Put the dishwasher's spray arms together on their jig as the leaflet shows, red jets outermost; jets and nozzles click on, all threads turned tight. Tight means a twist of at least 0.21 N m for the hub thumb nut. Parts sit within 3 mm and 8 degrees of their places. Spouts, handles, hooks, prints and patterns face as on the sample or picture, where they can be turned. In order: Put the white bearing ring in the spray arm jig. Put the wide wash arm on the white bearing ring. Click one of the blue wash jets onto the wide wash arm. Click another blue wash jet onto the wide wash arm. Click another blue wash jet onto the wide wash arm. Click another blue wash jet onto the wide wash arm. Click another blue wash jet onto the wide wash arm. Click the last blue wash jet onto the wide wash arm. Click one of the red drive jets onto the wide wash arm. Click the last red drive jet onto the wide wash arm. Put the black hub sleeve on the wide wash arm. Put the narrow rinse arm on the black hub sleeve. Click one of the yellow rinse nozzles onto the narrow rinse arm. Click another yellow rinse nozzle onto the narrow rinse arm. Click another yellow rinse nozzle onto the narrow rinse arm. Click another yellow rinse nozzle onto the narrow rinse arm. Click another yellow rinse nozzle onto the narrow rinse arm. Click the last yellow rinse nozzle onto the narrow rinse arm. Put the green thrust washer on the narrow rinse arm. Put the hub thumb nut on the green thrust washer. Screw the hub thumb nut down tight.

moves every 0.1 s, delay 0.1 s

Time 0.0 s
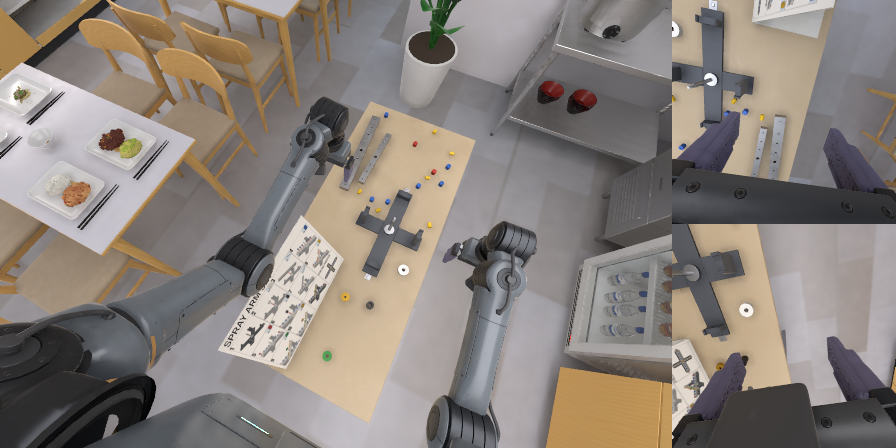C569 R589690290500600500589500455094e554647207 L499678359500600500411500545094e456636280 E526569

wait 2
Re496500502
hold
Re495499504
hold
R500499500e495499505
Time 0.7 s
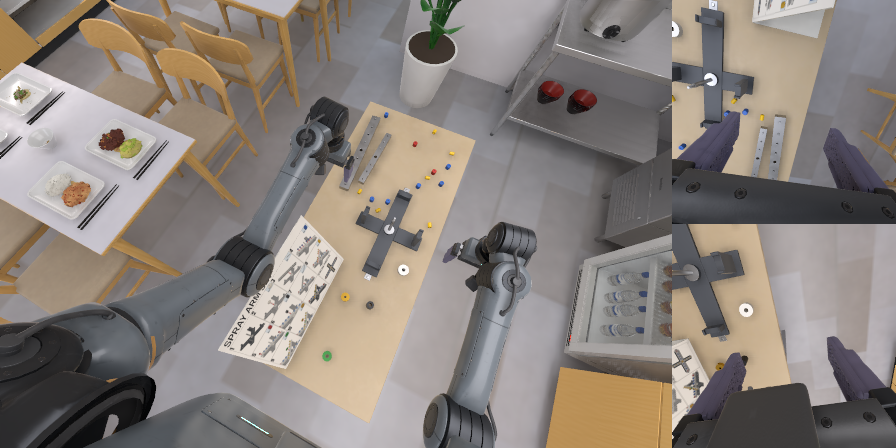C569 R589690290500600500589500455094e552647208 L499678359500600500411500545094e456636280 E526569

R500492500e494499507
R500483500e496498506
R500485500e499499503
R500494500
R500499500
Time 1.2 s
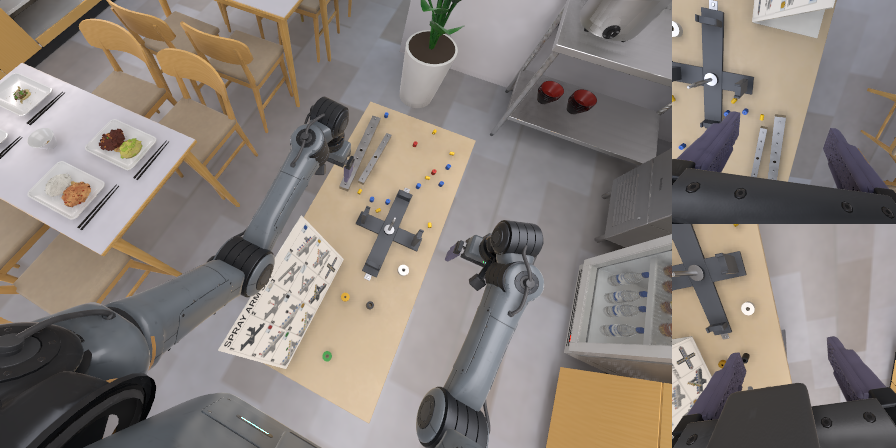C569 R589685290500600500589500455094e550646210 L499678359500600500411500545094e456636280 E526569

hold
hold
hold
R501501501506500497500
R502500503511500495500
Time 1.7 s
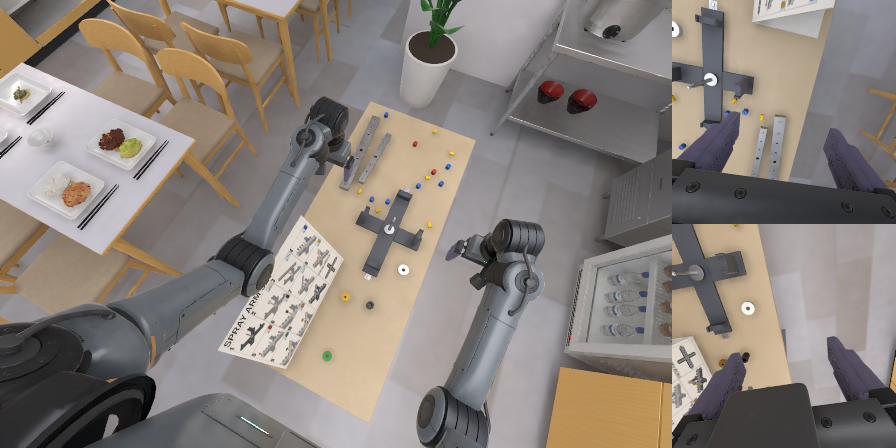C569 R589684290501600501589500455094e550647209 L499678359500600500411500545094e456636280 E526569

R501500502512500494500
R501499503511500495500
R501500502507500497500
R500500501
hold
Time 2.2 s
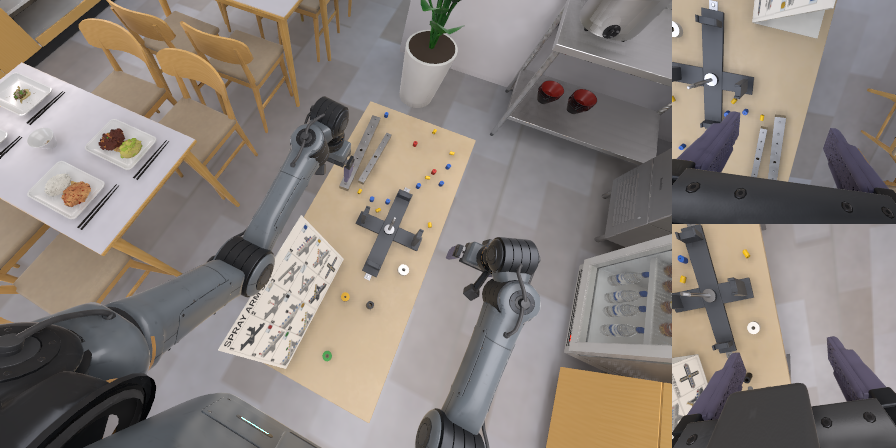C569 R589685291509598518589500455094e549649201 L499678359500600500411500545094e456636280 E526569

hold
hold
L499499501501501501500
L498495505503504502500
L496491510505507503500
L494486515508511505500
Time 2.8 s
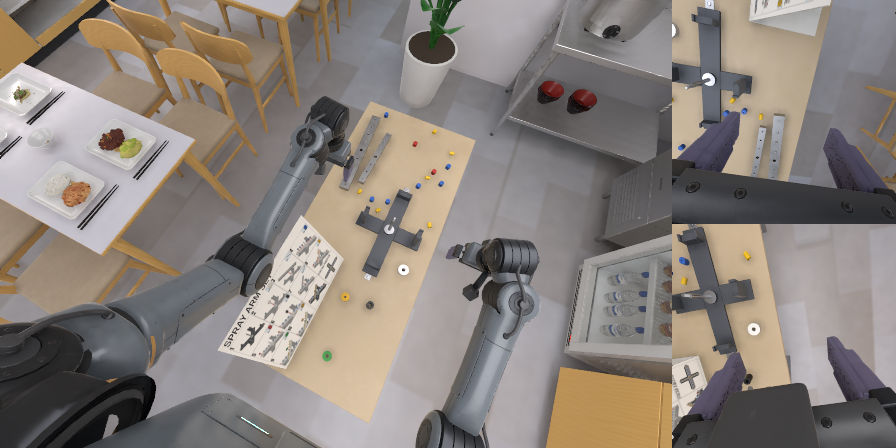C569 R589685291509598518589500455094e549649201 L498676360498600503413497549094e455636281 E526569

L493482518511516508500
L492478519513519511500
L492475520514523513500
L491474520514526516500
L491475518514529520500
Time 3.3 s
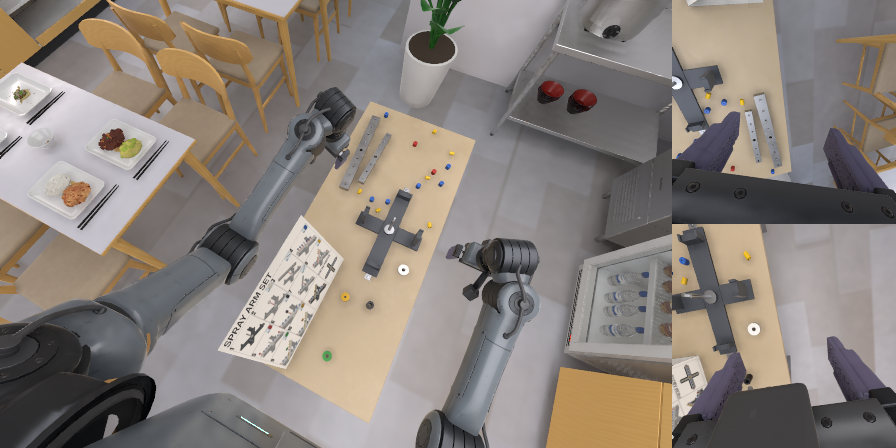C569 R589684291509598518589500455094e549649201 L494665370485594529439468572094e444633288 E526569

L491477514513532523500
L495478510512534525500
L510473507513535523500
L537459502515538517500
L558451492516542512500
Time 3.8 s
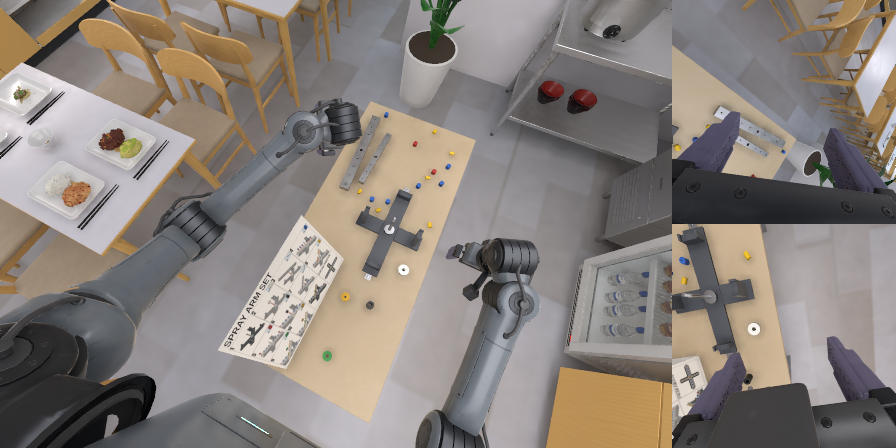C569 R589685291509598518589500455094e549649201 L496650376480572566511435575094e430624299 E526569

L564455479515543511500
L558468467513543514500
L548482458511542516500e488467520
L535495450509541518500e486466517
R500500500 L521507447506538520500e486468515
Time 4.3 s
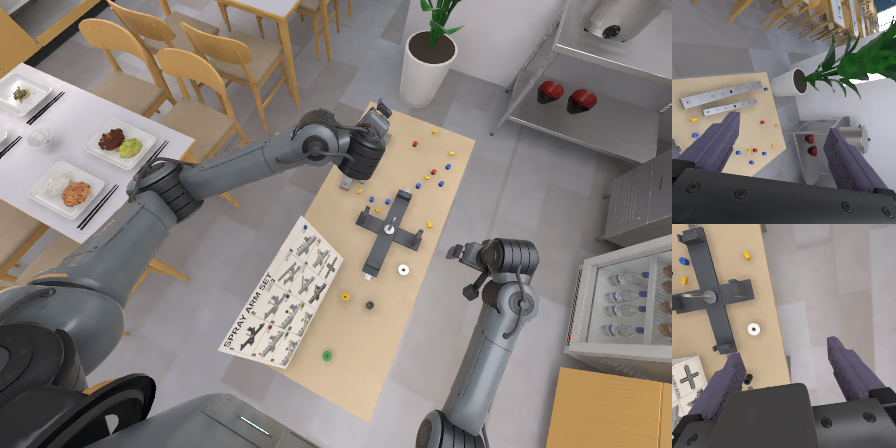C569 R589684291509598518589500455094e549649201 L525632359526553581572434521094e424607311 E526569

L507518446504535522500e486470512
L494525448502532522500e485472509
L483530450500529522500e485473508
L474531454498526522500e486475506
L468530459497523521500e486477504
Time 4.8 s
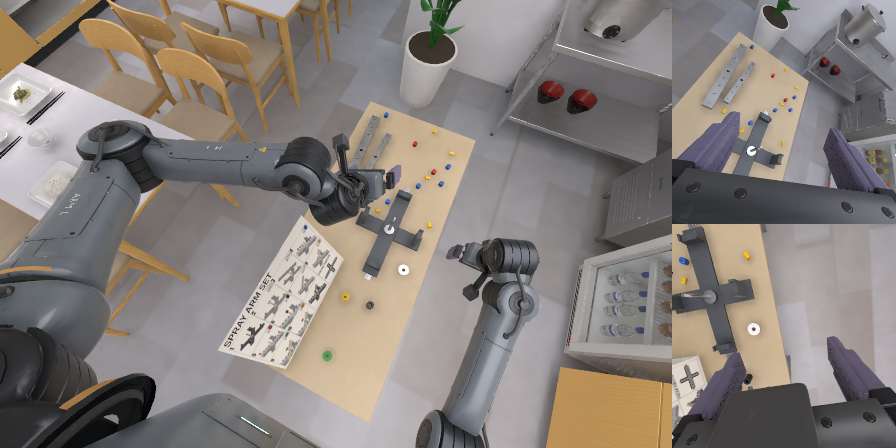C569 R589685291509598518589500455094e549649201 L522645331546565561589470465094e416591316 E526569

L464528464496519519500e487480502
L463524468496516517500e488482501
L466519473496513515500e490485502
L471515478496510512500e493488501
L476512483496508509500e493491499
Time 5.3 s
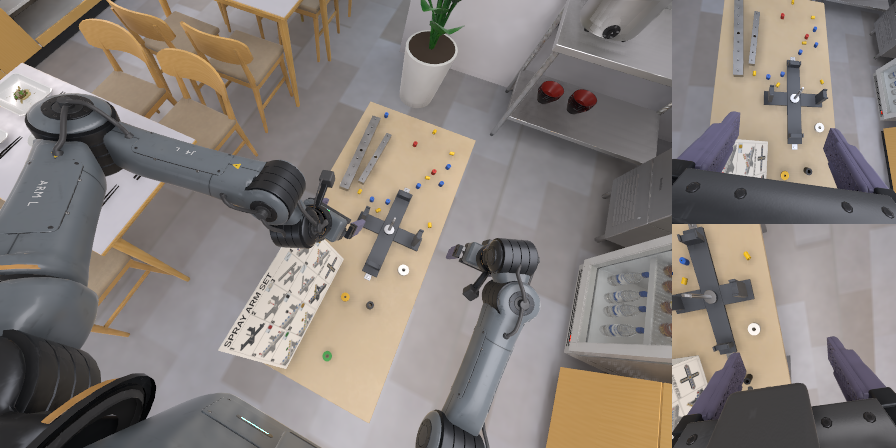C569 R589685291509598518589500455094e549650201 L503658313538582542579495438094e409583316 E526569

L483508488497505507500e497493501
L490504494499503504500e499496500
L497501498
hold
hold
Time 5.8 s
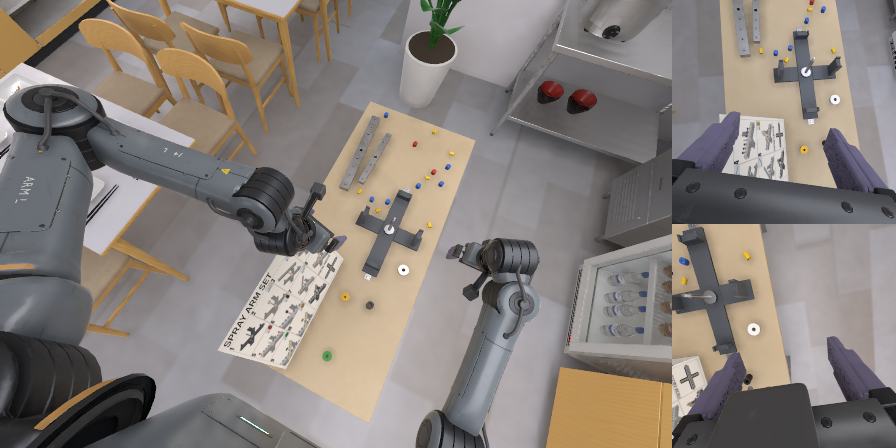C569 R589685291509598518589500455094e549649201 L496661309534586537574500433094e408581316 E526569

hold
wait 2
B500502497
B501505490
B502510481
B503514474
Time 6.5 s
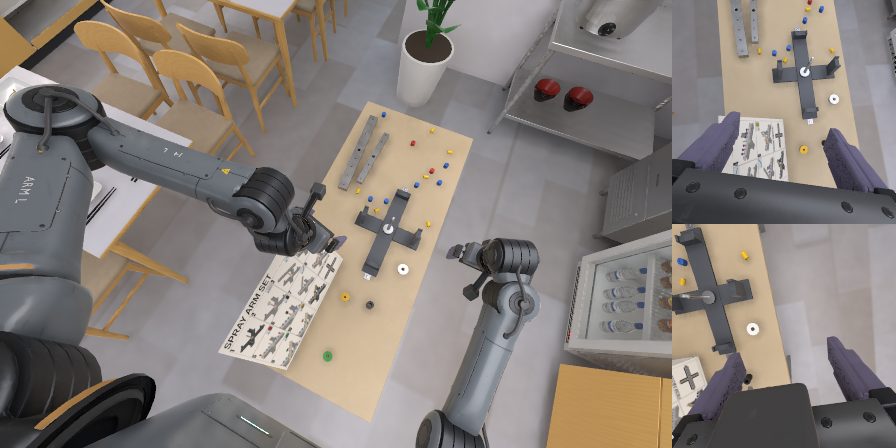C569 R590684290510598518588500453094e548649200 L497661309534586537573500432094e409581318 E526569

B503518466
B504522459
B505525453
B505528447
B506531440
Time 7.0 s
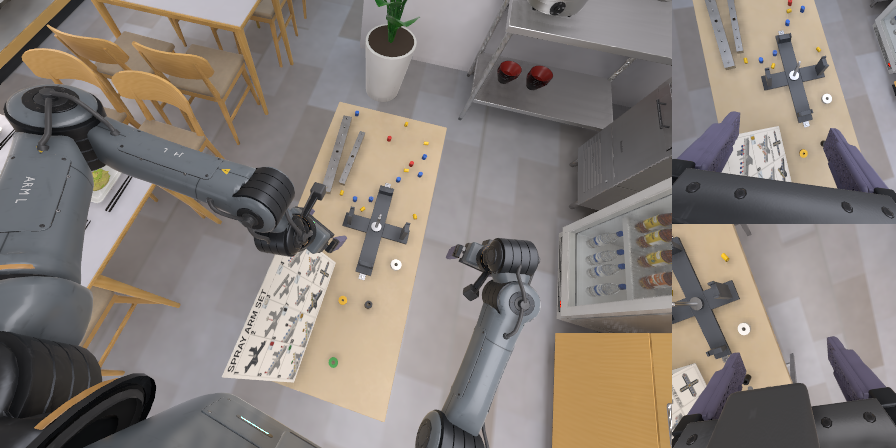C569 R585684292510598518588500453094e543649203 L492660312534586537573500432094e404580321 E526569

B507534435
B508537431
B509539427
B509540424
B509541421
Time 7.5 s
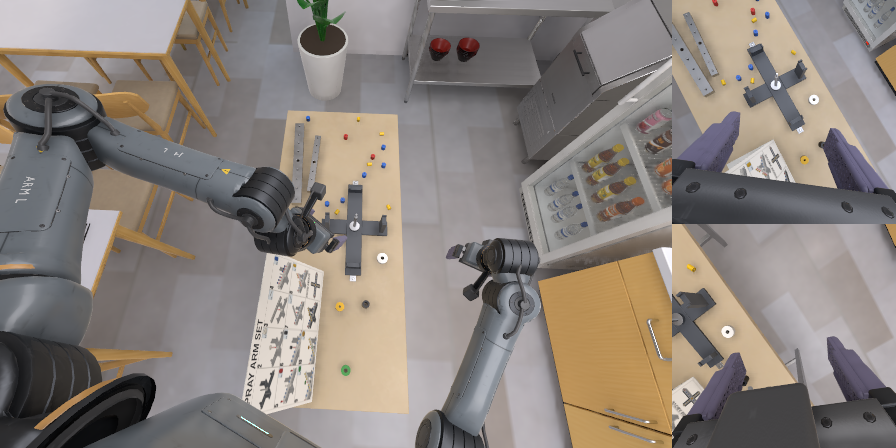C568 R593682293510598518587500450094e548647205 L501659315536586536571500429094e413579328 E526569

B510542420
B510543419
B510542419
B509542419
B509542420
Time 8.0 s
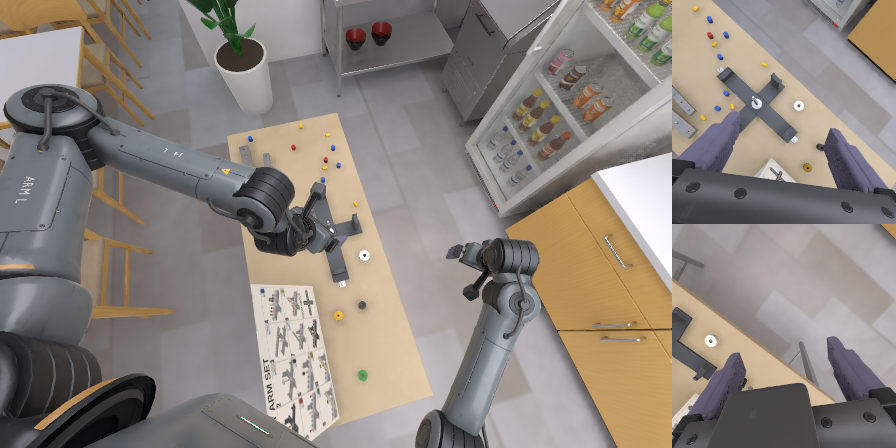C569 R595684291510598518587500450094e550649202 L502661313535586536571500429094e415580325 E526569

B509540423
B509539426
B508537429
B508535433
B507532439
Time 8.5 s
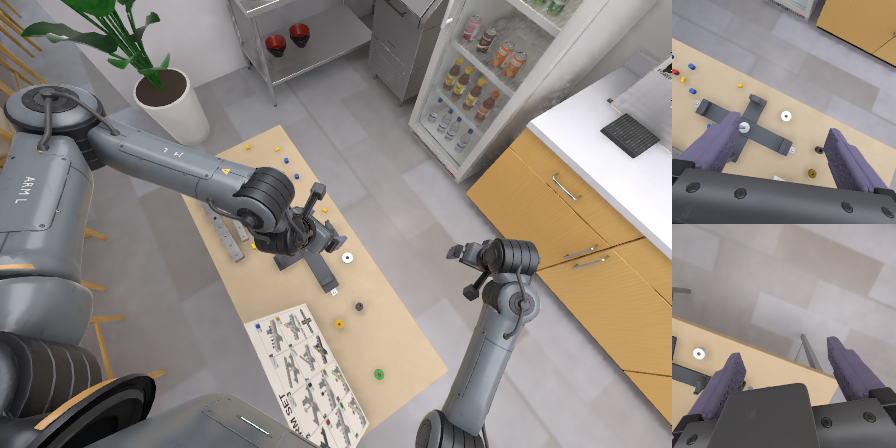C569 R588685287510598518587500451094e544650199 L495662309535586536571500430094e408581320 E526569

B506530444
B505526450
B504523456
B504519463
B503516470
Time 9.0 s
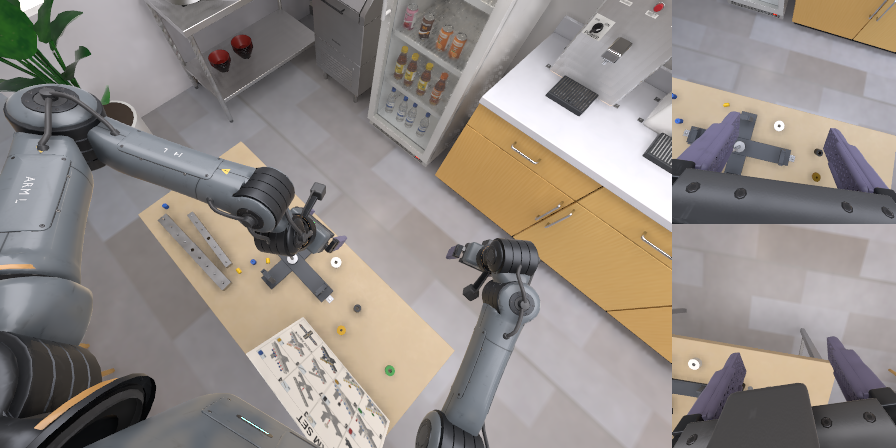C570 R586681285509598518589500454094e545646195 L493658304534586537573500432094e405577313 E526569

B502512478
B501507486
hold
hold
hold
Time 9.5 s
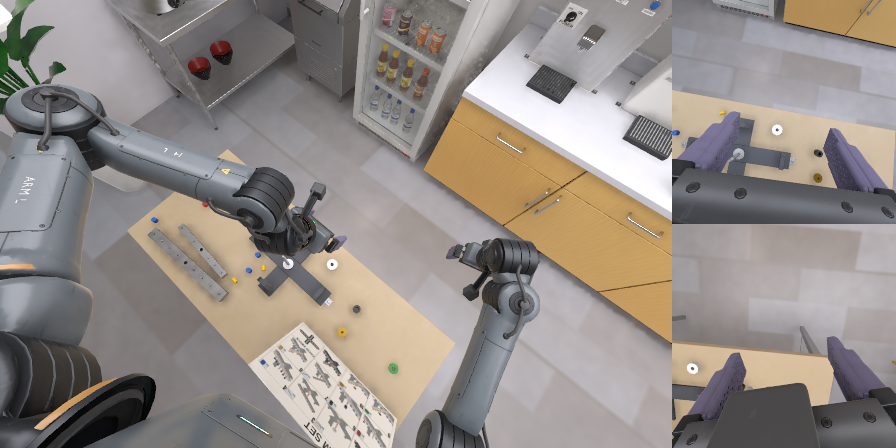C568 R591681295509598519590500456094e552646204 L497657311533586538575500434094e409577317 E526569

hold
hold
R500502500 L500502500
R500507500e500507500 L500507500e500507500
R500512500e500513500 L500512500e500512500
R500517499e499518500 L500517500e500517500
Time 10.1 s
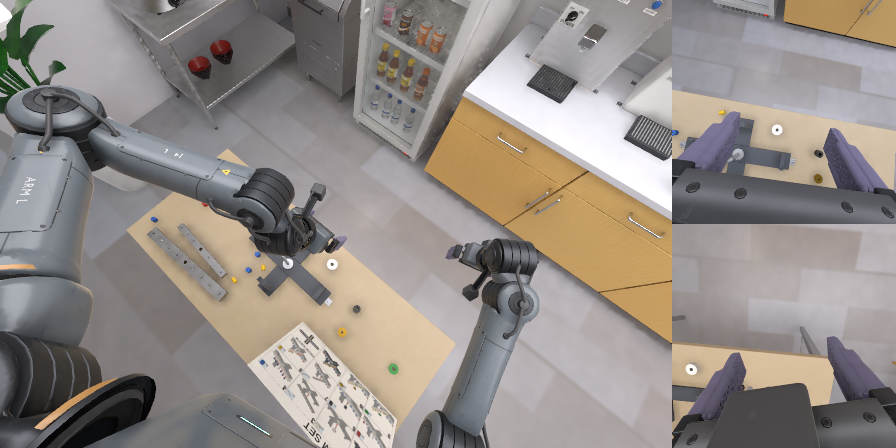C568 R591683295509598519590500456094e552648204 L497660311533586538575500434094e409579317 E526569

R500520500e500520500 L500520500e500520500
R500525500e501521499 L500525500e499524499
R500524500e501520499 L500524500e499523499
R500522500e500520499 L500521500e500521500
R500520500e500520500 L500520500e500520500
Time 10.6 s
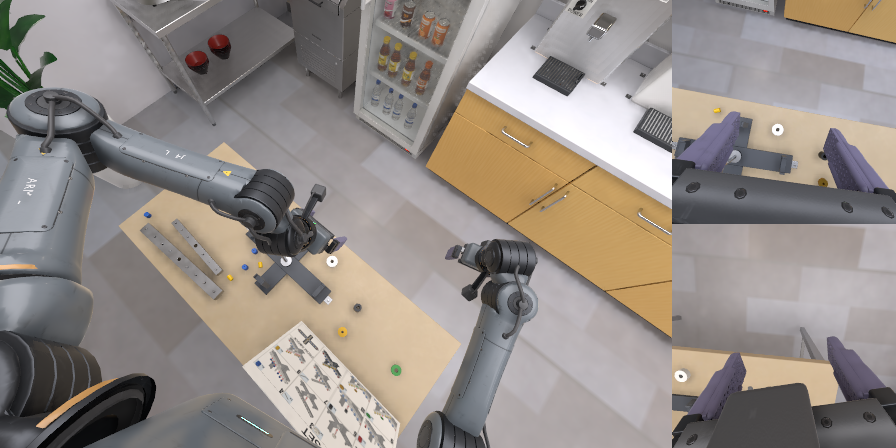C569 R588692297509598519590500456094e549655206 L495669314533586538575500434094e406587320 E526569

R500520500e500520500 L500520500e500520500
R500520500e500520500 L500521500e500520500
R500520500e500520500 L500520500e500520500
R500520500e500520500 L500519500e500520500
R500519500e500520500 L500519500e500519500
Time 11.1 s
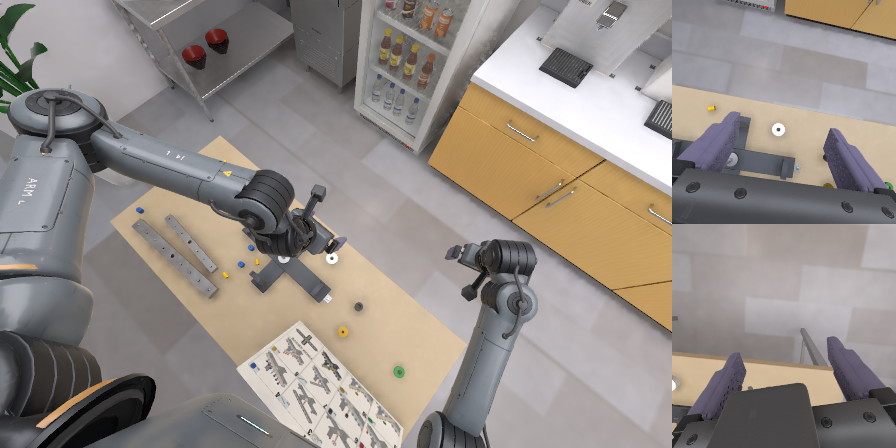C570 R589691291509598519590500456094e550654199 L495668307533586538575500434094e406587313 E526569

R500519500e500520500 L500520500e500520500
R500520500e500520500 L500520500e500520500
R500521500e500520500 L500520500e500520500
R500520500e500520500 L500519500e500520500
R500518500e499520500 L500519500e500519500
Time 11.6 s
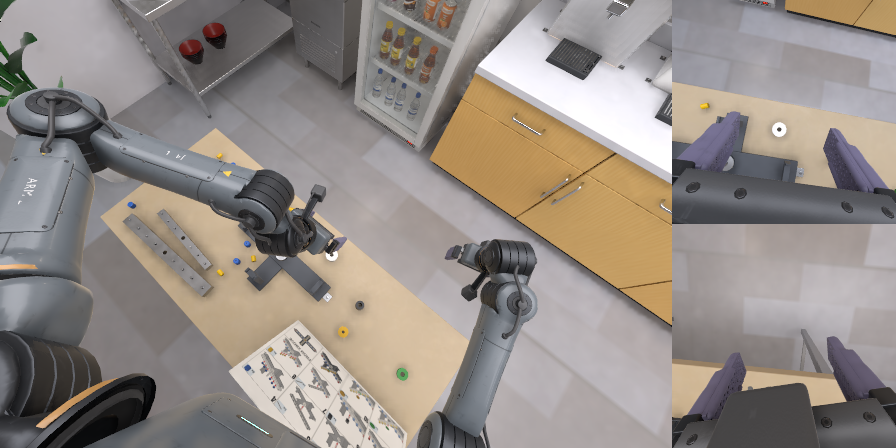C568 R592690298509598519590500456094e554653206 L499667314533586538575500434094e410585319 E526569

R500518500e499520501 L500519500e500519500
R500520500e500520500 L500520500e500520500
R500520500e500520500 L500520500e500520500
R500519500e500520500 L500519500e500519500
R500516500e499520501 L500515500e501517501
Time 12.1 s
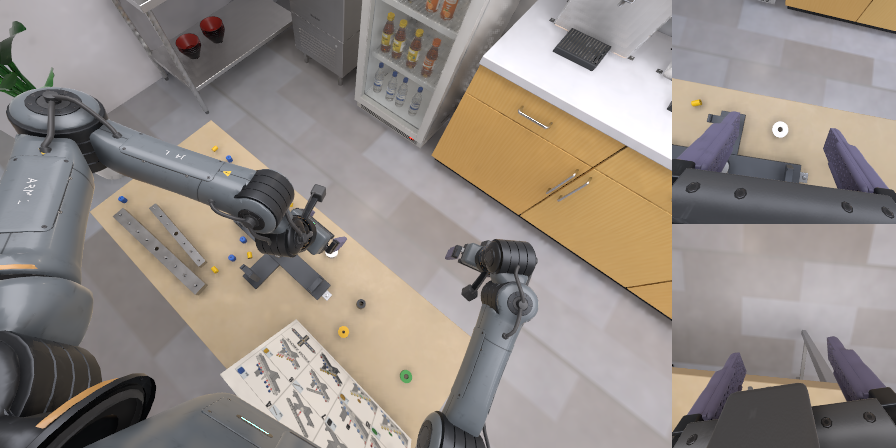C569 R589689293509598518590500456094e550653202 L495666310533586538575500434094e407585317 E526569

R500510500e499516502 L500510500e501513501
R500505500e499508501 L500505500
hold
hold
hold
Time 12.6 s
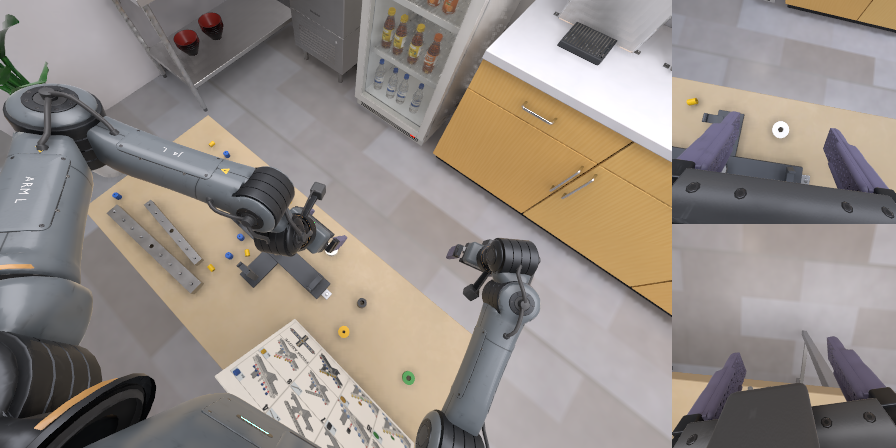C569 R588685293509598519590500455094e548650203 L494662310533586538575500434094e406581317 E526569

hold
R500500500 L502510500500505500462
L503522500500511500500
L504538500500517500500
L506550501500521500500
L506557501500522500500e493520492
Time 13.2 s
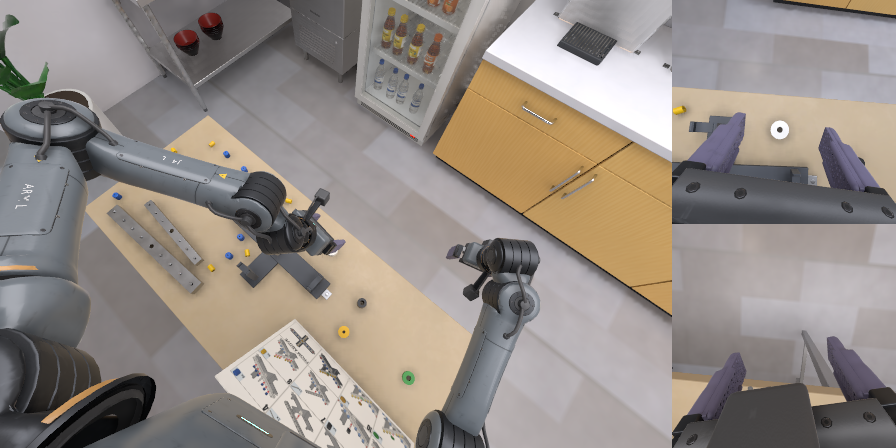C569 R588685293509598518590500456094e548650203 L496674310539587530561500421069e399589313 E526569

L506558501500522499500e503518496
L505549501500519499500
L502537500500514500500
L501521499500508500500
hold
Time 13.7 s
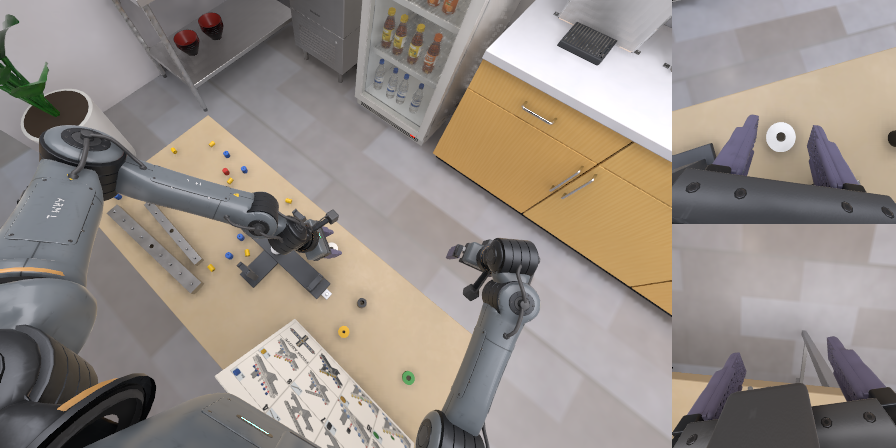C569 R588685293509598518590500455094e548650203 L498700310547587516532500405056e403597312 E526569

L500501500
hold
hold
L500508500
L500515500
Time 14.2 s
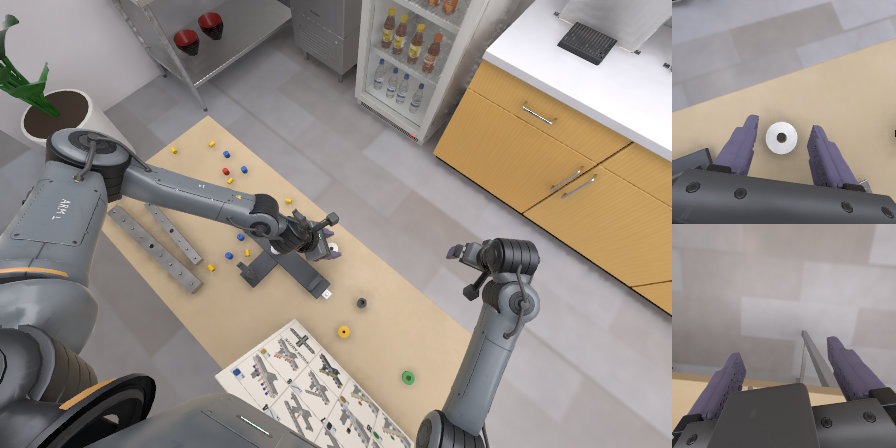C569 R588685293509598519590500455094e548650203 L498702310547587515530500405056e403598311 E526569

L500518499
L500516499500499499460
L499509500500499499460
L499503500500500500460
hold
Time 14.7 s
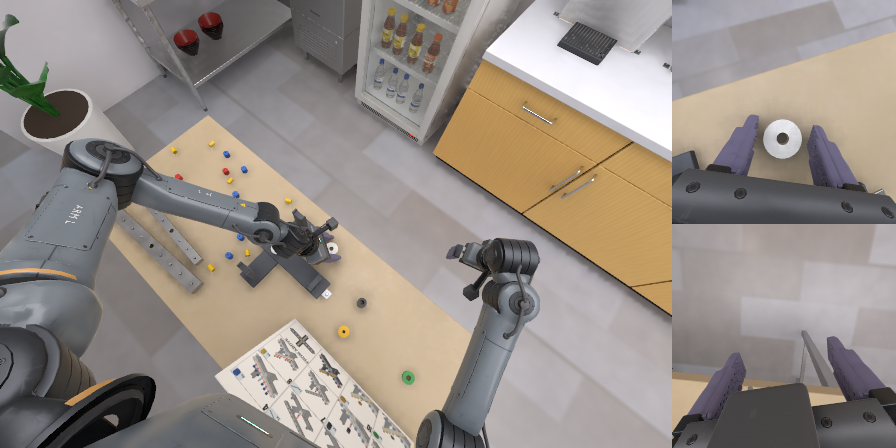C569 R588685293509598518590500455094e548650203 L498708310548586516531500405044e405601310 E526569

L500500500500500500460
L500500500500500500490
L499498500500500500490
L495487500500502500490
L488474500500505500500
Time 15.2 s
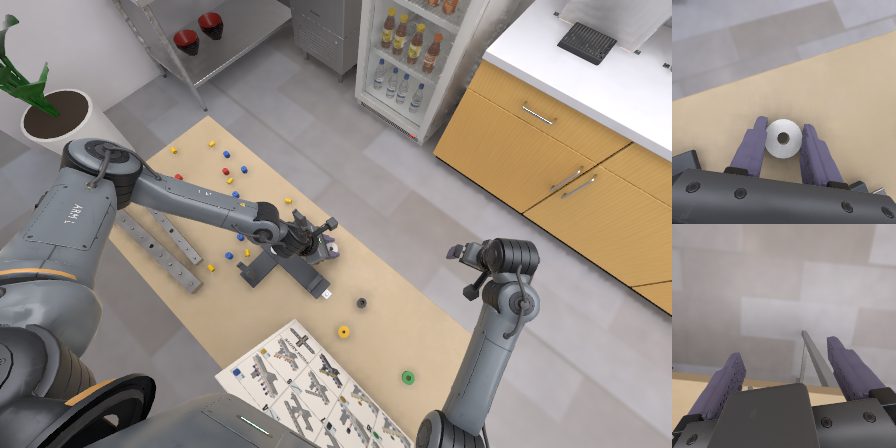C569 R588685293509598518590500455094e548650203 L497706310548586515530500405038e403600310 E526569

L478463500500508500500
L469458500500511500500
L464457500500513500500
L462458500499515500500
L460460500499516500500
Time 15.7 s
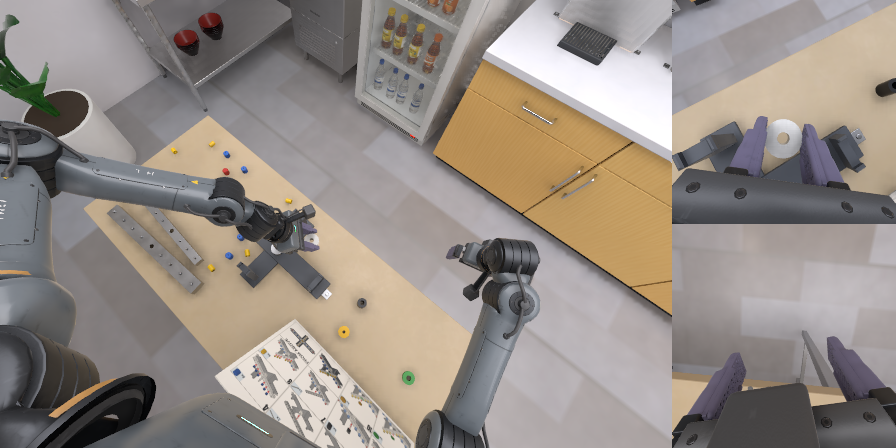C569 R588685293509598519590500456094e548650202 L481683310550586505509500400038e382583304 E526569

L458463500500516500500
L458468499500515500500
L459476499499515501500
L470492500499512501500
L482506501500507500500
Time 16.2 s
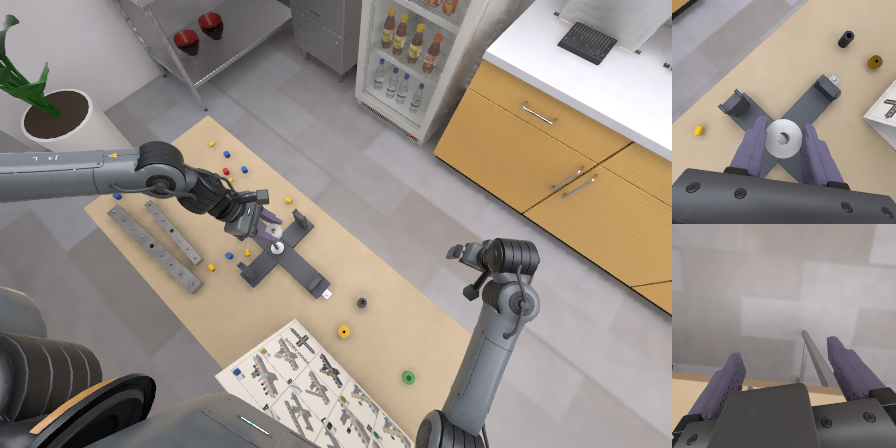C569 R588685293509598519590500456094e548650203 L459669310549587491482500402038e365574290 E526569

L492509500500503500500
hold
hold
hold
hold
L500508500
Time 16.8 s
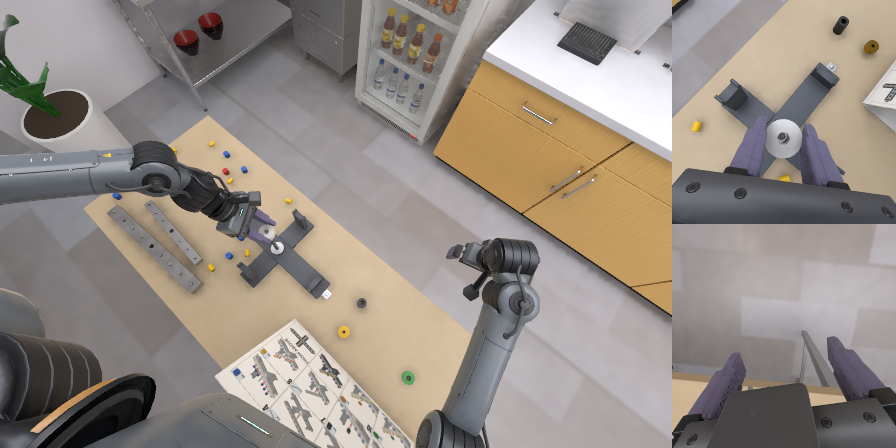C569 R588685293509598518590500456094e548650202 L457671310549587490479500402038e364574289 E526569

L500516499
R500500500 L500520499
L500520499
L500518500e507502508
L500516500
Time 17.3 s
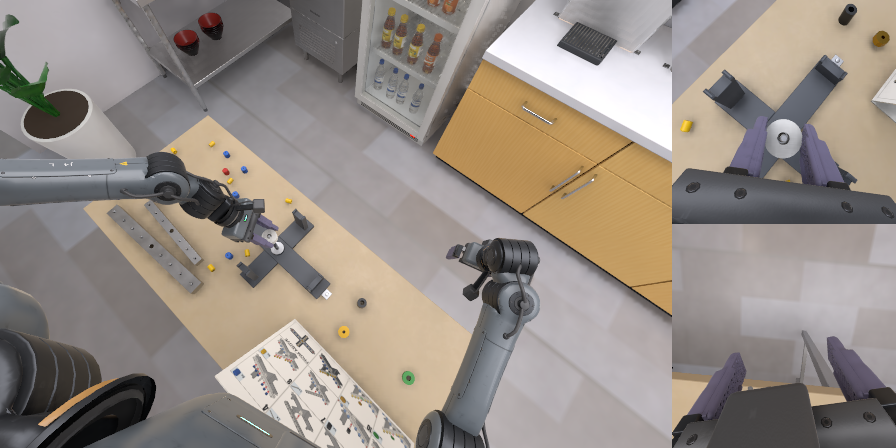C569 R588685293509598518590500456094e548650202 L457681310549587489479500402038e368576293 E526569

L500520501
L500527500
L500531500
L500530500
L500525500
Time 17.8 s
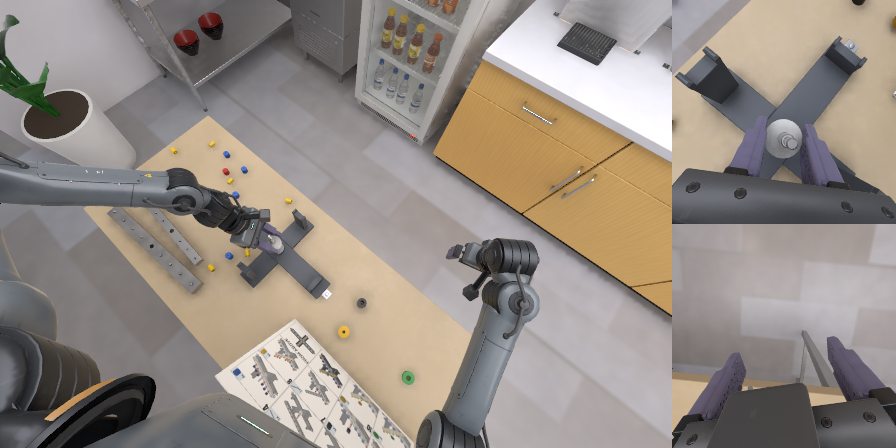C569 R588686293509598518590500455094e548650202 L458696310549587489479500402038e374582298 E526569

L500519500
L499514500
L499509500
L500504500
L500501500
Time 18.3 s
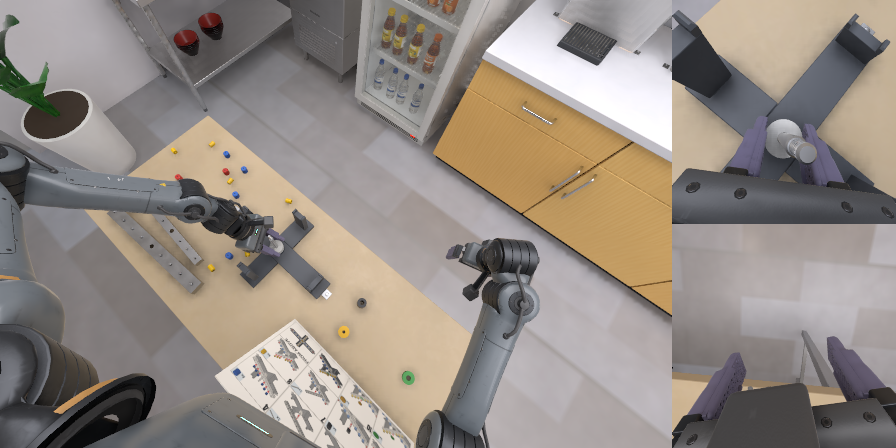C569 R588686293509598518590500455094e548650202 L458703310549587490479500402038e377585300 E526569

hold
hold
L500501500500500500514
hold
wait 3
L500500500
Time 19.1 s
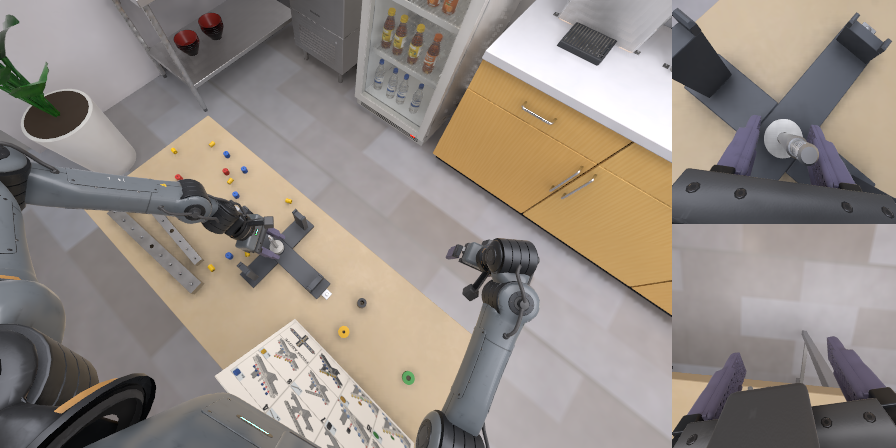C569 R588686293509598518590500456094e548650202 L458703310549587490479500402052e377586300 E526569

L500494500
L499484500
L493481501500495500504
L484488502500486501500
L474493502500478501500
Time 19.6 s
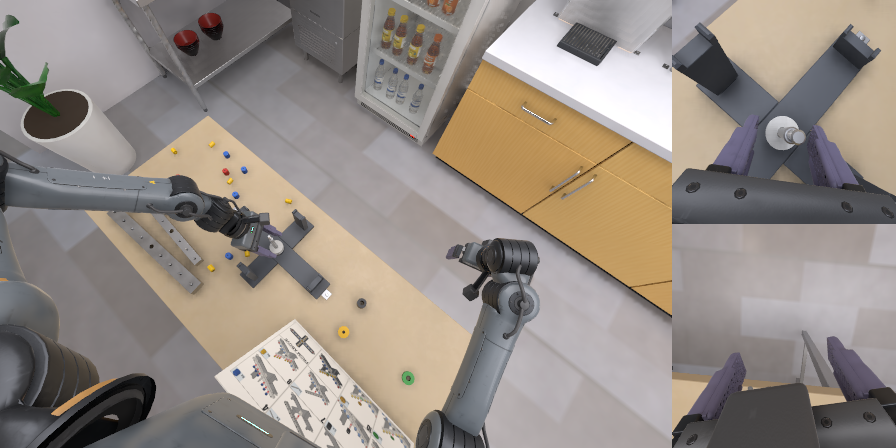C569 R588686293509598519590500456094e548650202 L454697310549587495489500401056e371582295 E526569

L465495503500471501500
L459496504500467501500
L457497504500465501500
L457497503500465501500
L457497503500466501500
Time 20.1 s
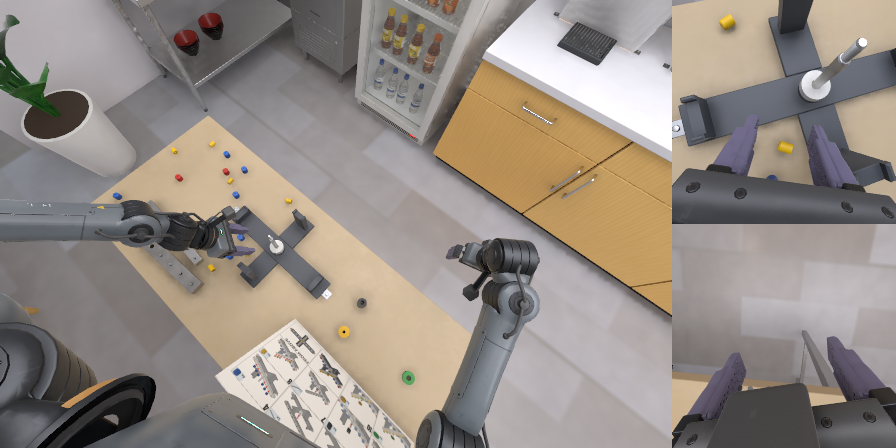C569 R588686293509598519590500456094e548650202 L432695312541588523549500413056e357575279 E526569

L457497503500466500500
L456498503499466500500
L455499502499466501500
L456499502499466501500
L456499501499466501500
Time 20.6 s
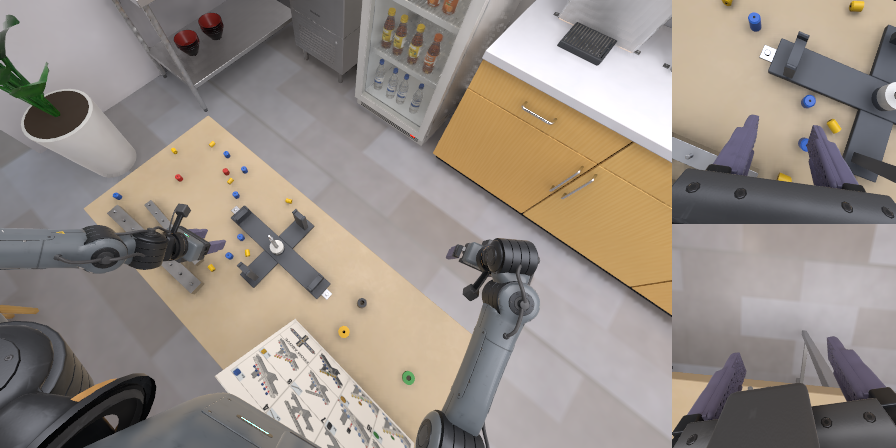C569 R588686293509598519590500456094e548650202 L408694314518589542592500461056e352569269 E526569

L456499501499466501500e494495488
L455499501499466500500e495497487
L455500500499466500500e497497490
L455501499499465500500e498498494
L456501499499465500500e499499496
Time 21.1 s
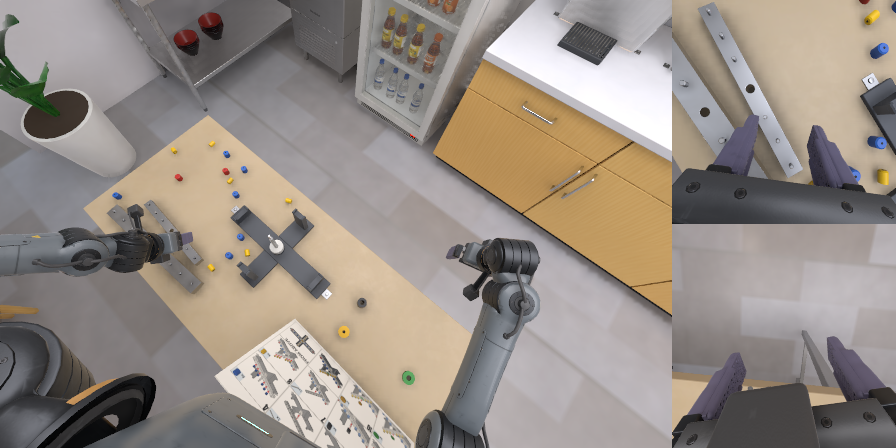C569 R588685293509598518590500456094e548650203 L383693314489590543597500526056e350566263 E526569

L456502498499465500500e498502498
L456503498499466500500
L462506498499470500500
L471508498499477500500
L483507499500485500500
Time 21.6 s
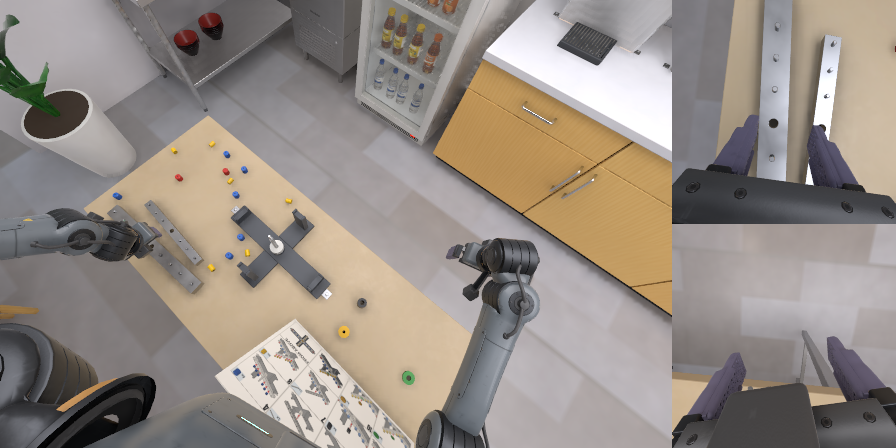C569 R588685293509598519590500455094e548650202 L361696313468591528567500574056e351568265 E526569

L493504499
hold
hold
hold
L502508499
L503515498
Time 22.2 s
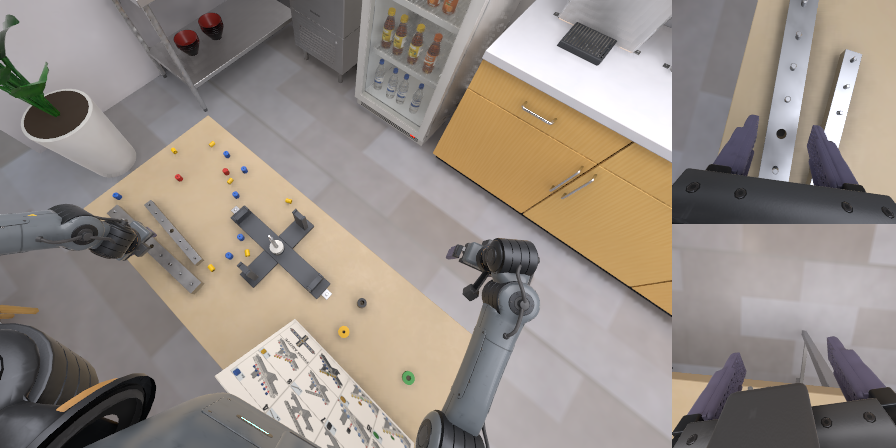C569 R588685293509598518590500456094e548650202 L359697313467590527562500578056e352569267 E526569

L503518499
L500517500
L500516500
L500514500500500500460
L500509500500500499460
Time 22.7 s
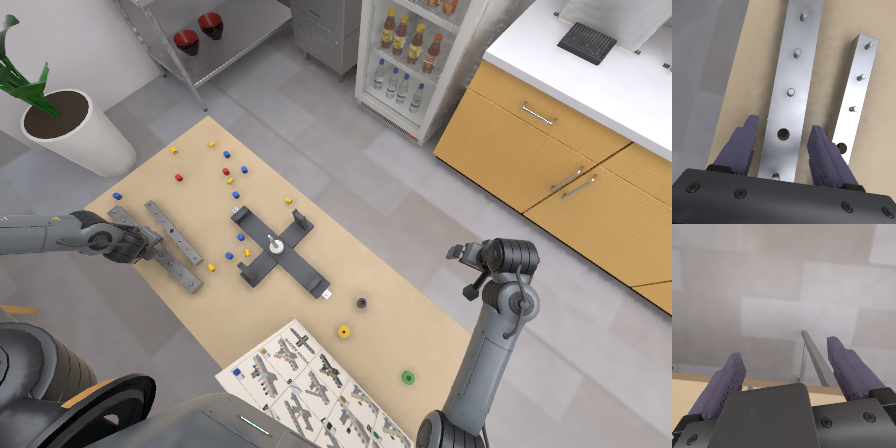C569 R588685293509598518590500455094e548650202 L360707312467590527562500578056e355574275 E526569

L500503500500500499460
L500500500
hold
L500500500500500500460
L500500500500500500490
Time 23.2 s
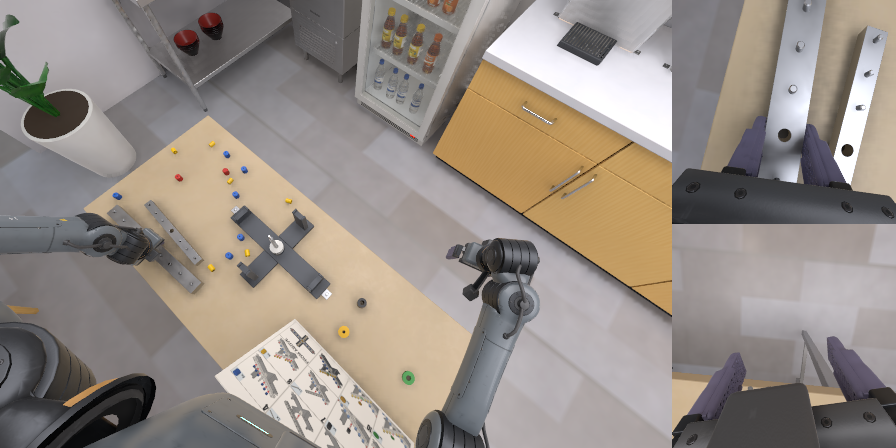C569 R588685293509598518590500456094e548650202 L360708312467591527562499578040e356574276 E526569

L500500500500500500490
L500498500500500500490
L500487500
L502473501500502500500e490484482
L511463502500511501500
L521459502500521501500
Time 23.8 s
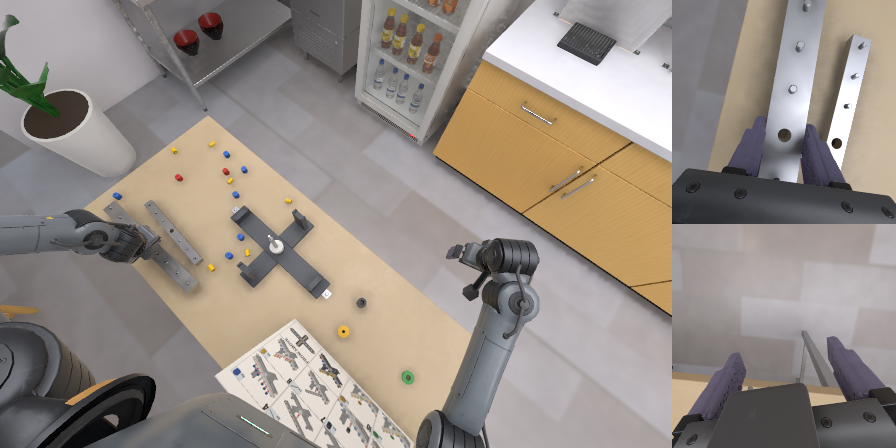C569 R588686293509598519590500456094e548650202 L362699313469591529568500573040e352568268 E526569

L530464503500527500500
L533472502500530500500
L536478503500532500500
L537481503500533500500
L537484502500533500500
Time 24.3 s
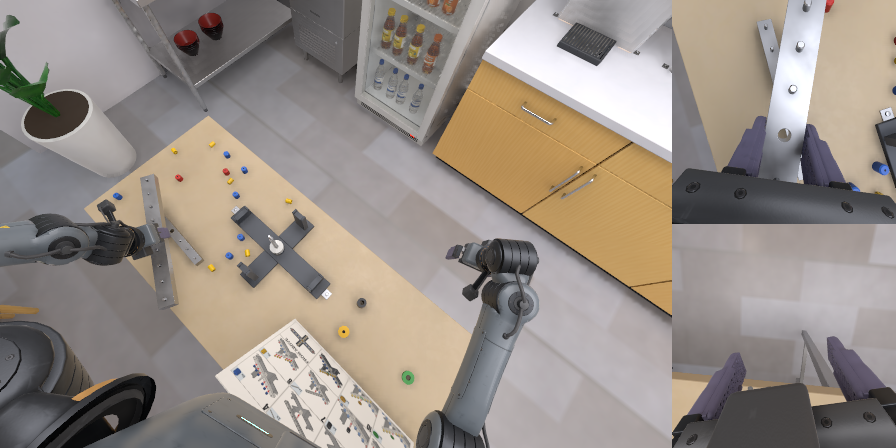C569 R588686293509598518590500456094e548650202 L381684314490591541597500522040e349559257 E526569

L537486501500533500500
L537487500500533500500e500497495
L537487500500534500500
L537488500500534499500
L536490500500533499500
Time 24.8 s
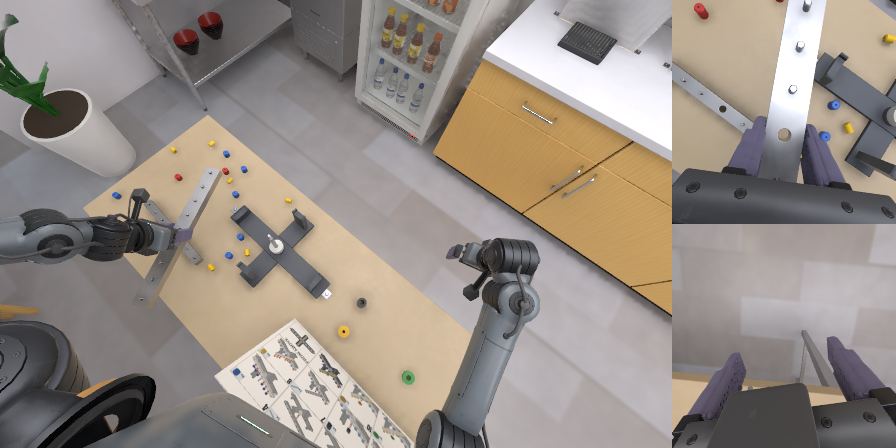C569 R589683292509598518590500456094e549648202 L403674313518591538591500458040e350554255 E526569

L536491499501533500500
L537491498501533500500
L536492498500533500500
L535493499500533500500
L535493499500533500500
